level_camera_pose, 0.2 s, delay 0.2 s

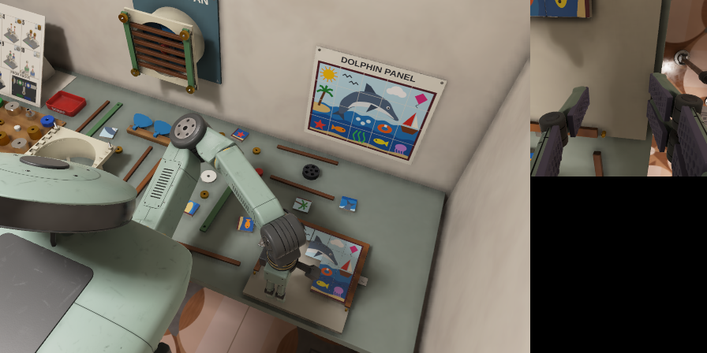R 77 969 503, 5 99 11, -37 12 -92, 54. Base. Camera 1040, 3 76 65, 100 -4 0
R519742376505599511463512408054 B500500500

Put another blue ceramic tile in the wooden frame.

R508742404501600502465502406054
